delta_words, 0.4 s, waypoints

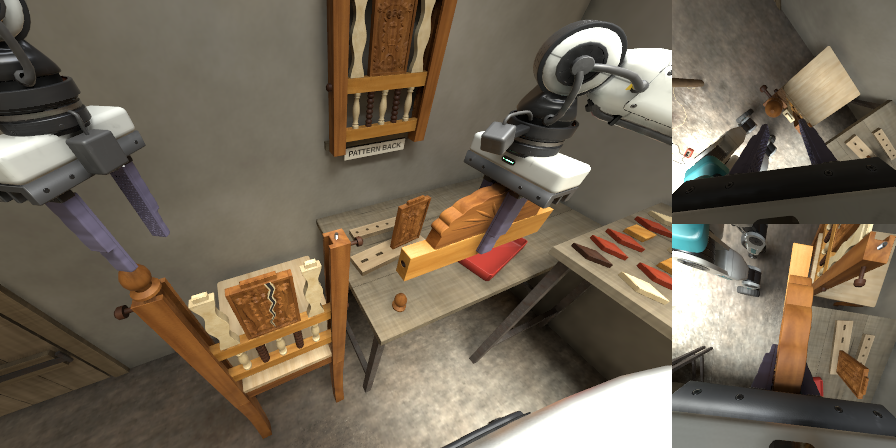R 243 298 299, 0 100 0, -38 0 92, 23. L -274 250 240, 0 100 0, 15 0 99, 56. Base. Head -20 41. Camera 697, 0 66 75, 100 0 0

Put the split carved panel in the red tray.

R up 1 close 10 L right 51 down 7 away 20 cw 38 B500500500
